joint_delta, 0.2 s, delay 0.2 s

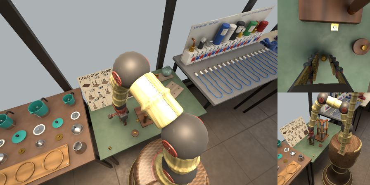R joints -16 15 49 101 0 15 100, 441 120 22, 0 0 -100, -99 -11 0, 34. Torso joints 241. Base. Head -23 55. Camera 44 165 961, 53 -22 -82, -39 -92 0

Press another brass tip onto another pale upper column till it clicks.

R500500500500500500500466 B500500500
